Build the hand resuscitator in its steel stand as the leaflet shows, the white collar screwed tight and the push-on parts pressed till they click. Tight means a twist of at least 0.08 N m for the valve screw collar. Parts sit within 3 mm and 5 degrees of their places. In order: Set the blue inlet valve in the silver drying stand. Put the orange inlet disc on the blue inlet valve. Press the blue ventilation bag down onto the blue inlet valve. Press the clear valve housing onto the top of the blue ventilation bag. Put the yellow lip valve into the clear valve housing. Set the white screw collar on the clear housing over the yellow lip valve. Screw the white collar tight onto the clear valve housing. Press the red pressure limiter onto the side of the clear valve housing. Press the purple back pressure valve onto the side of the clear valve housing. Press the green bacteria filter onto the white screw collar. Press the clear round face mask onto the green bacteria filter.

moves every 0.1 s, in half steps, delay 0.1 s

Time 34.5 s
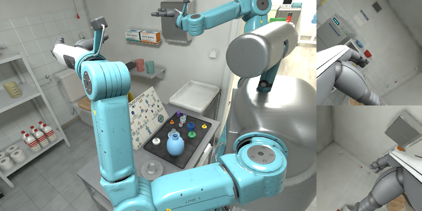C535 R495534481404488525525502597096t515488623i521606624m504606625e602535463 L446533368500490600600496500096t515512623i521394624m504394625e478607297

hold
R497506503497498500500
R495518509489496501500
R494532516480494501500
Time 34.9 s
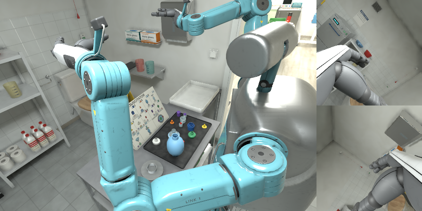C535 R495535481404488524524504597096t515488623i521606624m504606625e601536464 L446533367500490600600496500096t515512623i521394624m504394625e478607297

R493548523470492501500e506516524
R491564526459488502500e506522529
R488580526449486504500e509532539
R488594526439484506500e509540548
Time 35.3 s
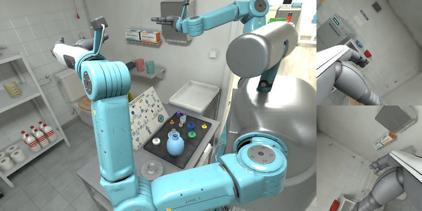C535 R493547486402492520517529594096t515488623i521606624m504606625e603541470 L446533367500490600600496500096t515512623i521394624m504394625e478607297

R489604522430484508500e512548553
R491612513419484512500e513558556
R493618505409486514500e517568557
R497618495401488517500e518576555
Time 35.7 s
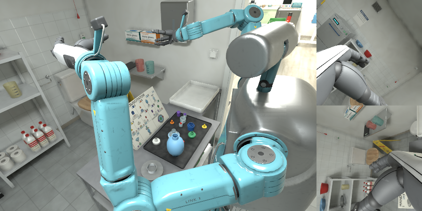C535 R491566489401493513505569572096t515488623i521606624m504606625e604549479 L446533368500490600600496500096t515512623i521394624m504394625e478607297

R499612483394492519500e520586554
R502606476384494521500e522594548
R506594471376498525500e529602540
R509578471370504525500
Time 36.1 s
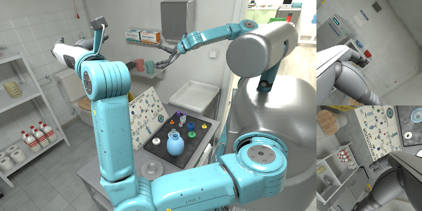C535 R490593485402488515486598489096t515488623i521606624m504606625e611573493 L446533368500490600600496500096t515512623i521394624m504394625e478607297

R511564475366508527500
R515552486362514529500
R521544500360518530500
R527538515360522530500
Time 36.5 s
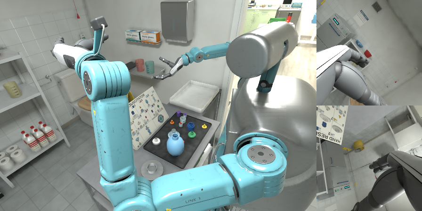C535 R493606482406493534466539415096t515488623i521606624m504606625e618599496 L446533368500491600600496500096t515512623i521394624m504394625e478607297

R532540533360528530500e542616476
R538546548361532533500e541610464
R547560562365536534500e542610452
R556574567369540535500e541606440
